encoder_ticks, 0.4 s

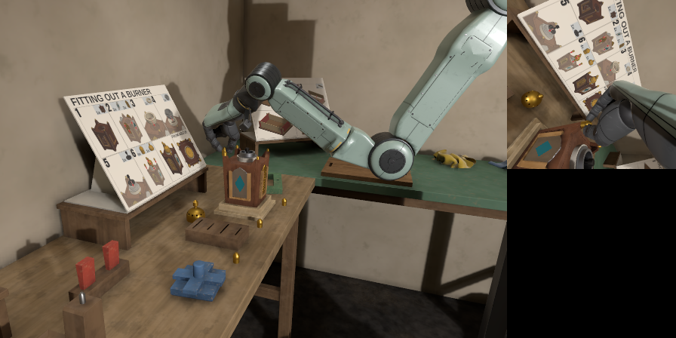R joints -11 21 103 -33 -84 -4, 696 -7 202, 7 -50 -86, 99 -4 10, 0, tips 19 43 148, 23 70 150, 9 54 76, -13 52 67. Torso joints 663. Base. Camera 307 937 455, 29 -91 -30, -95 -31 2
1920,2292,3224,1674,1091,1998,0,19,43,148,23,70,150,9,54,76,-13,52,67,663,0,0,2048

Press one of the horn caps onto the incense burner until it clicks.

1921,2292,3222,1675,1089,1998,1,19,41,148,23,71,150,9,54,75,-13,52,67,663,0,0,2048
